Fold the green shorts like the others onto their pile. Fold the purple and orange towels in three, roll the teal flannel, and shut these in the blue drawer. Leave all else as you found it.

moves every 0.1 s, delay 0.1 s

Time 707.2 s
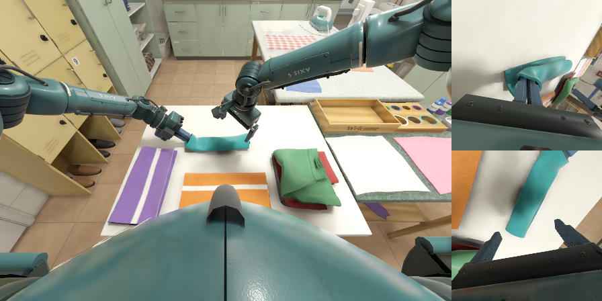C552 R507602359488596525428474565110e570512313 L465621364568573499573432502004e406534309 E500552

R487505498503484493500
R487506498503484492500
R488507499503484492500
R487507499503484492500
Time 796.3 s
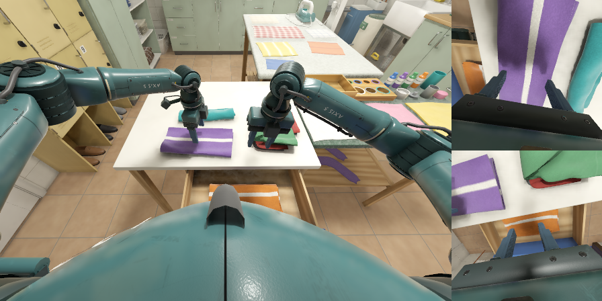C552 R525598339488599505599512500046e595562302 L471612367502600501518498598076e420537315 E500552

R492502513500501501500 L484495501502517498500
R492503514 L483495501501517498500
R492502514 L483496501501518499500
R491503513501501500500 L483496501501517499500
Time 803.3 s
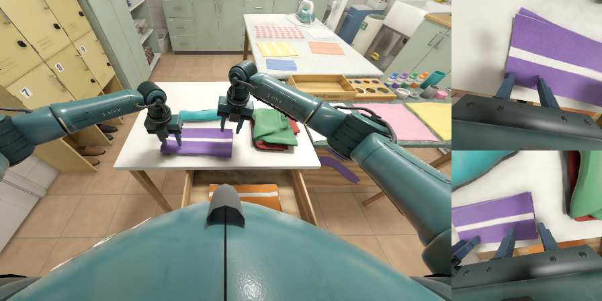C552 R504608364486599505599514494046e567561313 L448619357500600505600500501046e397551301 E500552

L500503492
L500504493
L500504493
L500504493
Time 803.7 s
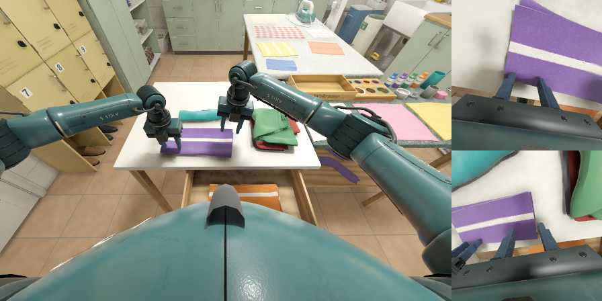C552 R504608364486599505599514494046e567561313 L448621354500600505600500501046e395552300 E500552

L500504493
L500504493
L500503494
L500502495
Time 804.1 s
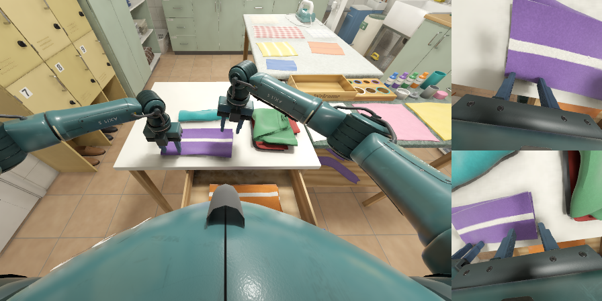C552 R504608364486599505599514494046e567561313 L448622351500600505600500501046e394553298 E500552

L500501497
L500501498
hold
hold
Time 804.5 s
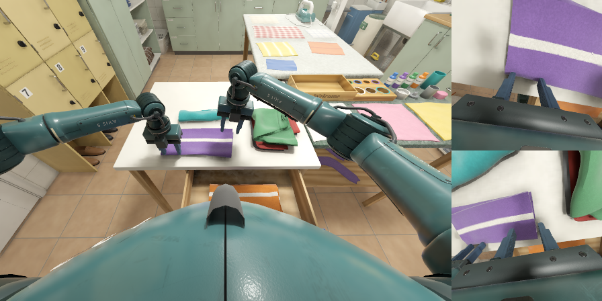C552 R504608364486599505599514494046e567561313 L448623350500600505600500501046e393553298 E500552

hold
L499494501
L499489501
L498484501
L497483502
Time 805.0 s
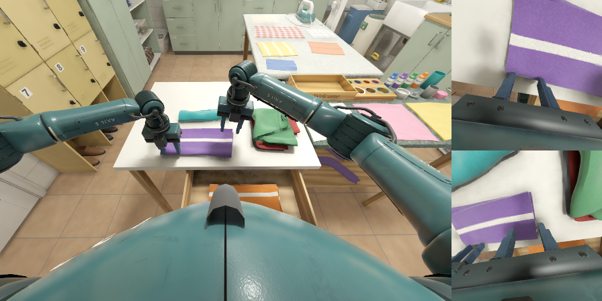C552 R504608364486599505599514494046e567561313 L447621350500600505600500501046e393552298 E500552

L494485506500501497500
L491489509500501493500
L486492514500500491500
L484494518500500490500
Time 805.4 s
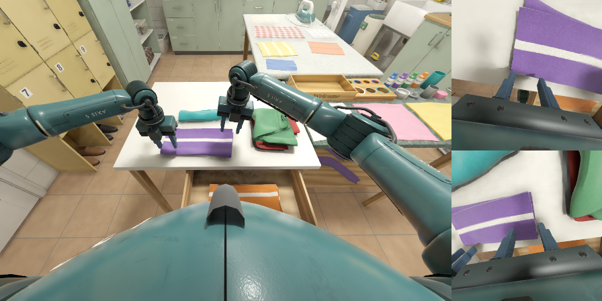C552 R504608364486599505599514494046e567561313 L445615352505600505600495500046e390550296 E500552

L484496521500501489500
L486498521500501488500
L489501520501500488500
L492503517501500489500
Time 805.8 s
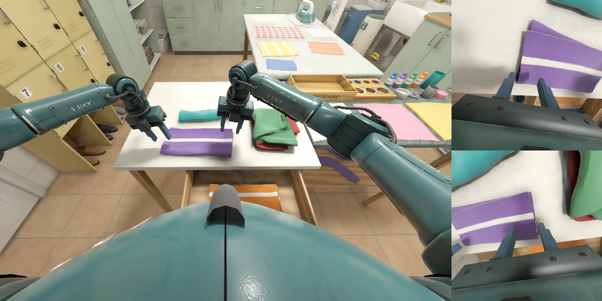C552 R504608364486599505599514494046e567561313 L438613360520598505598480499046e388550294 E500552

L495504513500501491500
L497503510500501494500
L499503505500500497500
hold
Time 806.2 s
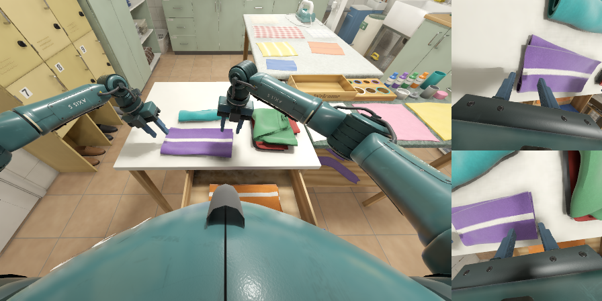C552 R504608364486599505599514494046e567561313 L436614366533594505594467498046e389553295 E500552

L500500500
hold
L500499500
L503498499500500502500
L506497497500500504500
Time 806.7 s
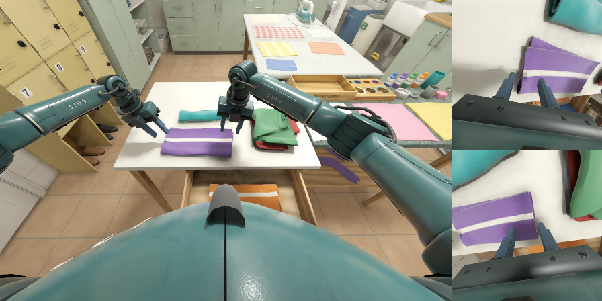C552 R504608364486599505599514494046e567561313 L436614366534594505594466499046e390553295 E500552

L510496494500500507500
L512496492500499510500
L514498490500499512500
L515499489500499512500
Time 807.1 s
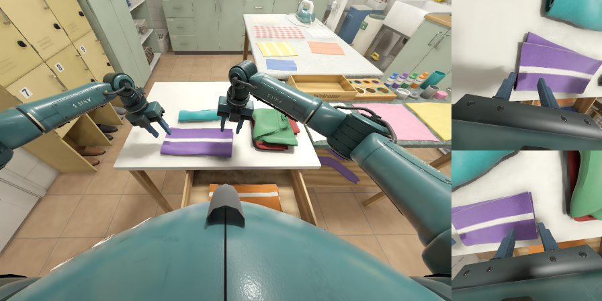C552 R504608364486599505599514494046e567561313 L439613364525597505597475499046e390551296 E500552

L515503487500499513500
L513506486500499513500
L510511488500500510500
L505513492500500507500
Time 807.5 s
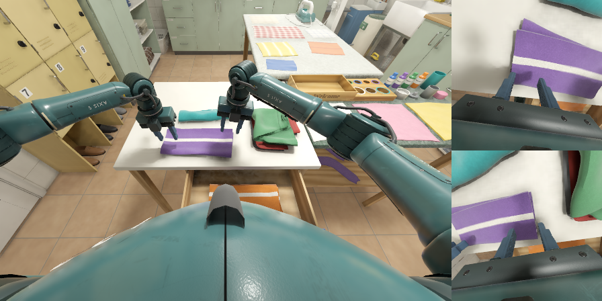C552 R504608364486599505599514494046e567561313 L445614359507600505600493501046e394550299 E500552

L502513495
L500510498
L500506499
hold
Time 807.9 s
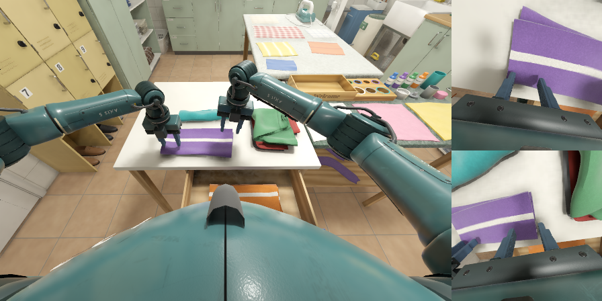C552 R504608364486599505599514494046e567561313 L447619357500600506600500501046e395551300 E500552

hold
L500500500500500501500
hold
hold
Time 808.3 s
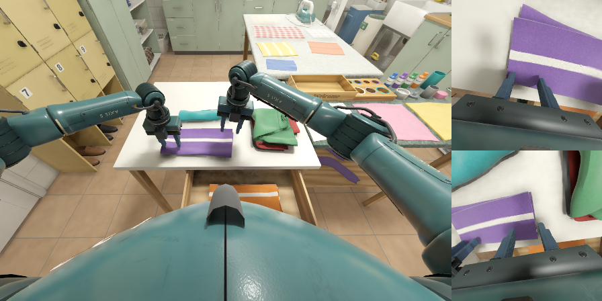C552 R504608364486599505599514494046e567561313 L447619357500600505600500501046e396551300 E500552

L500501500
L500502499
L500503498
L500504497499500499500
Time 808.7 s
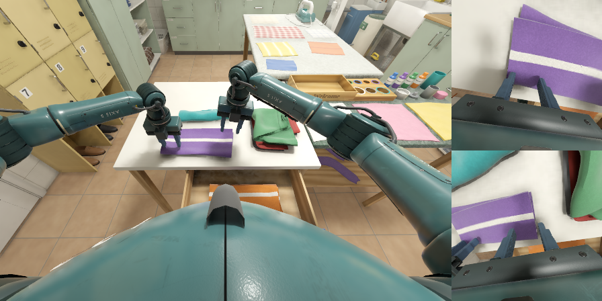C552 R504608364486599505599514494046e567561313 L447620357500600505600500501046e396551300 E500552

L500505497
L499505497
L500505497
L500505496
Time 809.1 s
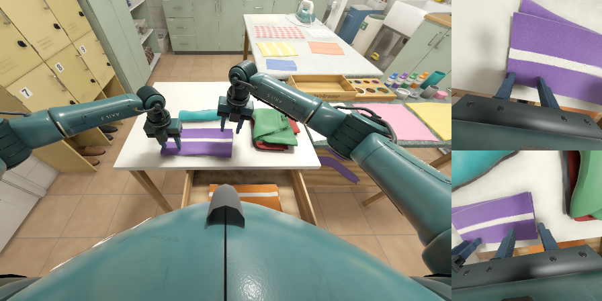C552 R504608364486599505599514494046e567561313 L447622355500600505600500501046e395552300 E500552

L500505496
L499504497
L500504498
L500503498
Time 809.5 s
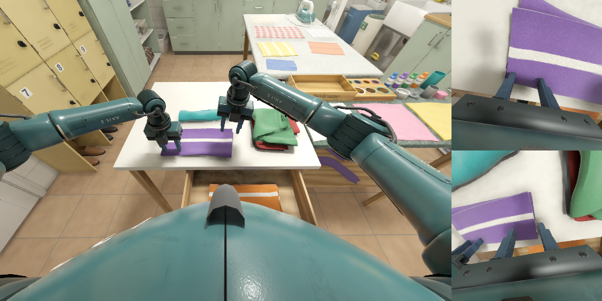C552 R504608364486599505599514494046e567561313 L447623354501600505600499501046e395553299 E500552

hold
hold
hold
L500497499
L499492500
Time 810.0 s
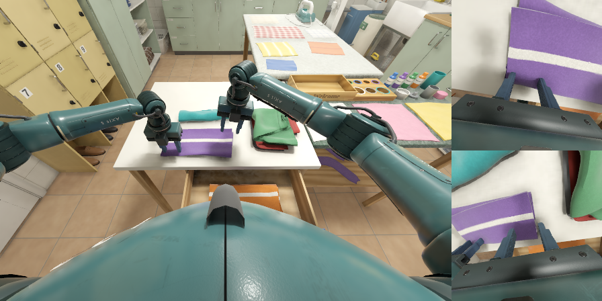C552 R504608364486599505599514494046e567561313 L447624354500600505600500501046e395553299 E500552

L499487500
L499484501
L497485503500500497500
L494487506500501494500
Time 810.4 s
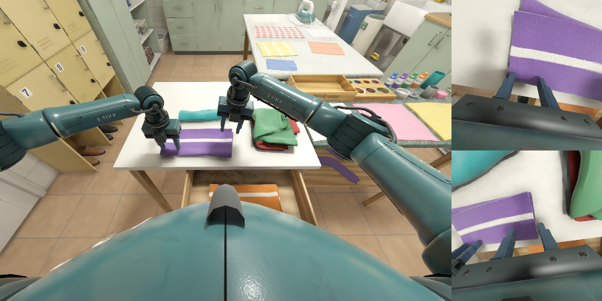C552 R504608364486599505599514494046e567561313 L446619353500600505600500501046e394551299 E500552

L489490511500501491500
L486492515500501489500
L485495517500500489500
L487498517501500490500
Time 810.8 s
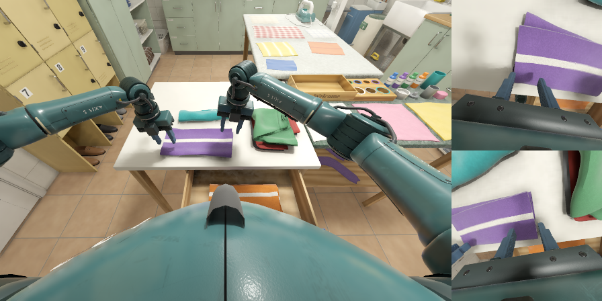C552 R504608364486599505599514494046e567561313 L443615358512599505599488499046e390550296 E500552

L490501517501500491500
L492505515500500492500
L495506512500501494500
L497505508500501495500
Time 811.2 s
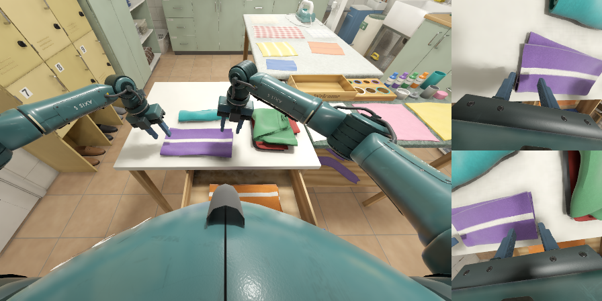C552 R504608364486599505599514494046e567561313 L438615364525597505597475499046e390552295 E500552

L499503505
hold
hold
hold
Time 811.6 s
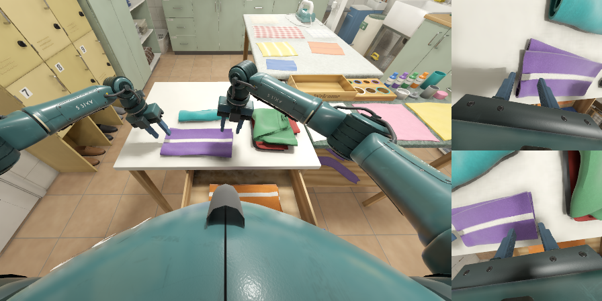C552 R504608364486599505599514494046e567561313 L437616367530595505595470499046e391553296 E500552

R500504501 L502501500500500502500
R500507501501499500500 L504501501500500503500
R500512502501499501500 L507502501500500505500
R500515503500498502500 L507504501501500507500e507496508
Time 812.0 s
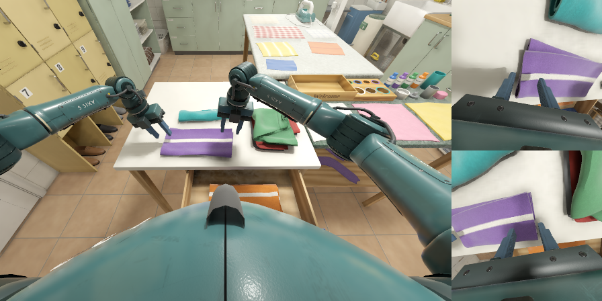C552 R504609364486599506599514495046e567561312 L438617367528596505596473499046e392553297 E500552

R500519503500498502500 L506506501501500507500e507495508
R499520501 L503507502500500507500e508498507
R499519500500499501500 L501508501
R500516500 L500508500
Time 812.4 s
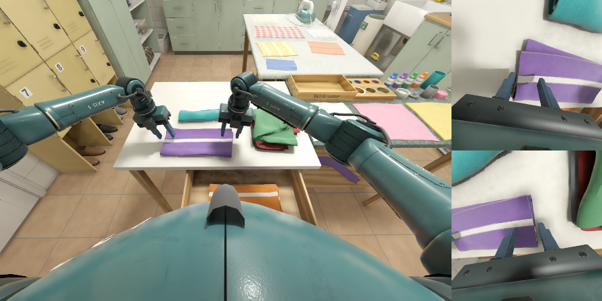C552 R504616365484599506599516497046e566564311 L440619367518598505598482498046e395552300 E500552

R500513500 L500507499
R500510500 L501505499
L500503500
hold
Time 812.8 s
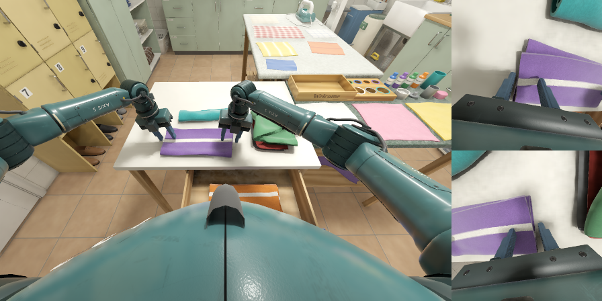C552 R504622365483598505599517498046e566567310 L440621367517598505599483498046e396553300 E500552

hold
hold
R500501501 L501501500
R500504501 L501504500
R499505500 L500506500
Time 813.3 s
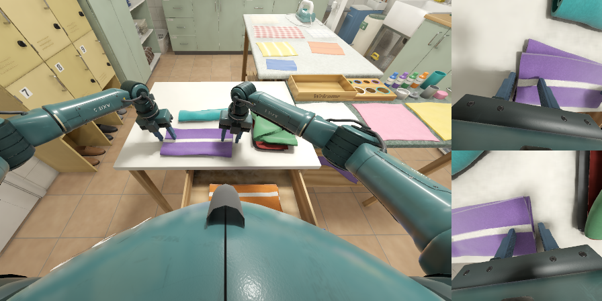C552 R504623366483598505599517498046e566567310 L440622367517598505599483498046e396553300 E500552

R500506500 L500506500
R500506500 L500505500
R500506500 L500505500500501500500
R500506500 L500506501
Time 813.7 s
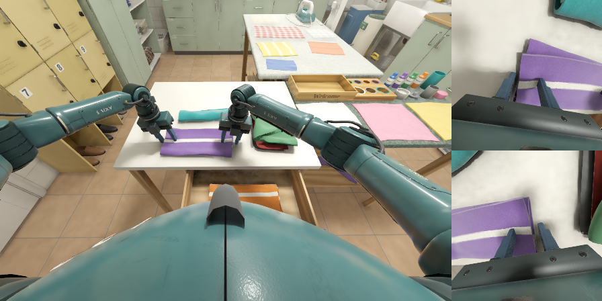C552 R504625366483598505599517498046e565567310 L440624367517598505599483498046e396554300 E500552

R500506500 L500507501
R500500500 L500499500
hold
hold
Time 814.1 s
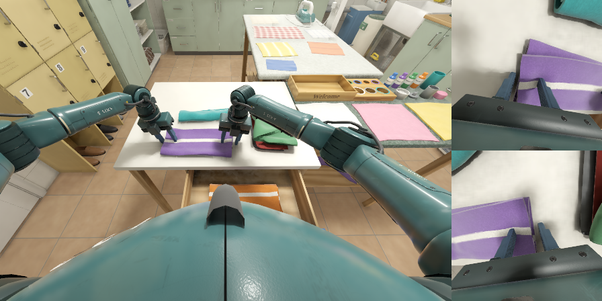C552 R504625366483598505599517498046e565568310 L440625367517598505599483497046e397554300 E500552

hold
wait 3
R500502500 L500501500
L500502500
R500502500
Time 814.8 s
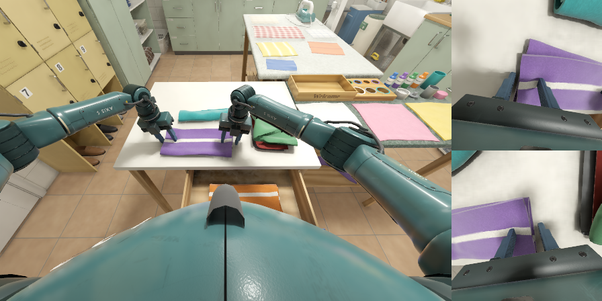C552 R504625366483598505599517498046e565568310 L440625367517598505599483498046e397554300 E500552

L500502500
R500503500 L500502500
hold
L500502500
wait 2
R499503500500500500489 L501502500500500500489
R497503500500500501500 L503502500
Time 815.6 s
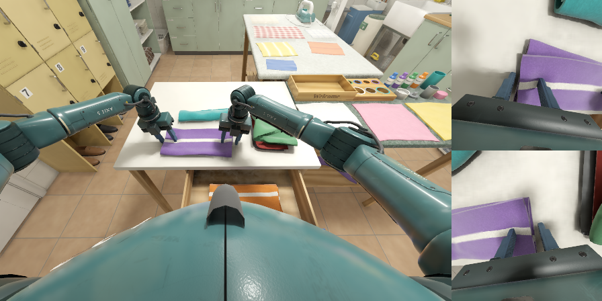C552 R504625366483598506599517498046e565568310 L440625368517598505599483498046e397555300 E500552

R495503500500500502500 L505502500499499499500
R497502500
hold
hold
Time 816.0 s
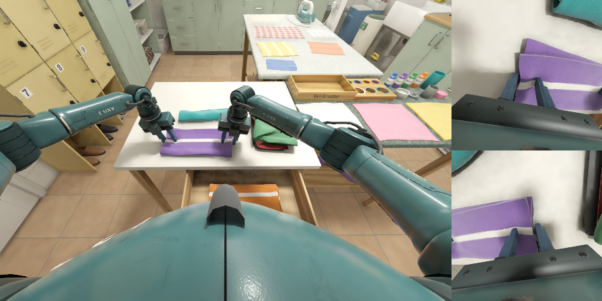C552 R502625366481598506598519498035e565568310 L442625368518598504598482499035e397555301 E500552

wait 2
R499502500500500501490 L501502500500501499490
R496503500500500503500 L504502500500501497500
R495503500500500504500 L505502500500500496500
R498503501500500502497 L502503500500499498497
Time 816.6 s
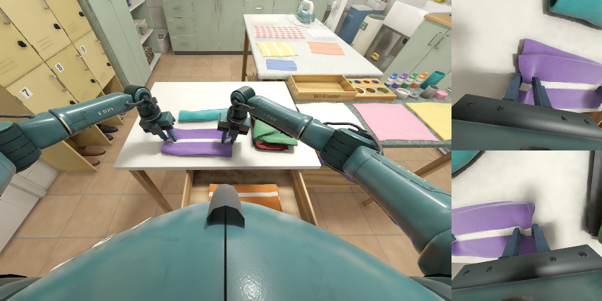C552 R501625366478597506598522498026e565568310 L443625368521598505598479498025e397555300 E500552

hold
hold
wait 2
R499502500500500500490 L501502500499500499490
R497502501500500503500 L503502500499500497500
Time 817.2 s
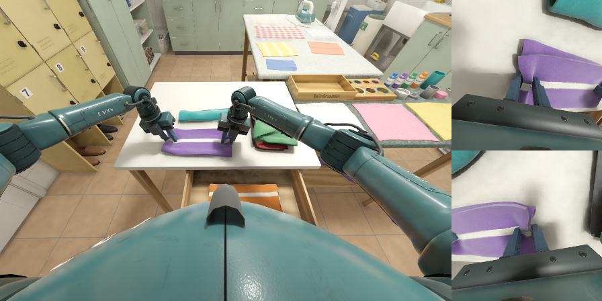C552 R501625366477597506597523498025e565569310 L443625368522597505597478498024e397555300 E500552

R497503501500501504500 L503503500500500496500
R498503500500501503500 L502503500500501497500
hold
L501503500
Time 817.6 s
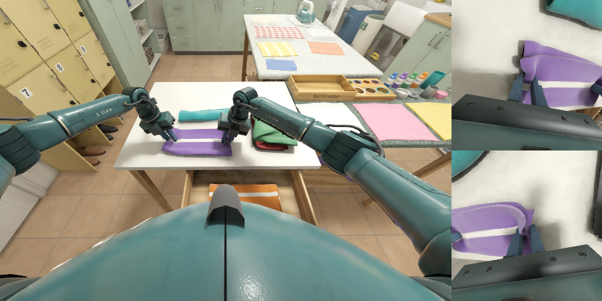C552 R500625366473596506596527498016e566569309 L444625368527596505596473498016e396556300 E500552

hold
R498503500500500501492 L501503500500500499492
R497503500500500503492 L502503500500500497492
R497503500499500504493 L502503500499500496493
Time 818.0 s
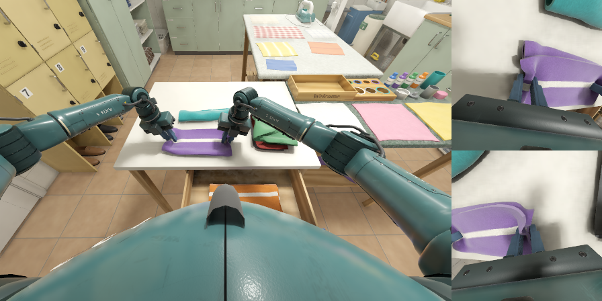C552 R500625366472596507596528498014e566570309 L444625368527596505596473498014e397556300 E500552

R499504500499500502495 L502502500499500497493
R499503500500500501495 L502502500500500499493
L501503500
hold
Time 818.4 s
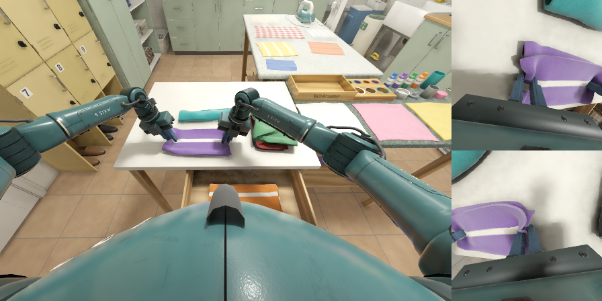C552 R499625366469595506595531498008e567570309 L445625368531595505595469498014e396557299 E500552

hold
R500498500 L501497499499501499500
R500493500499499502500 L501491499499502498500
R500484500499499503500 L501482499500502497500
R500476500500499504500 L501475498500502496500
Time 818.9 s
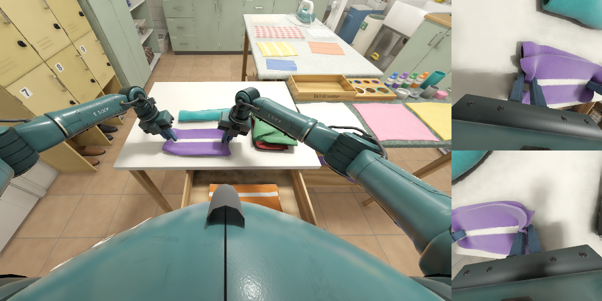C552 R499624365468595506595532498008e568570308 L445623367532595504595468497014e396556299 E500552

R500468497500499504500 L501467496500501496500
R502465495500499503500 L502464494500501497500
R503471492500499502500 L503471491500500498500
R504481488 L504481488
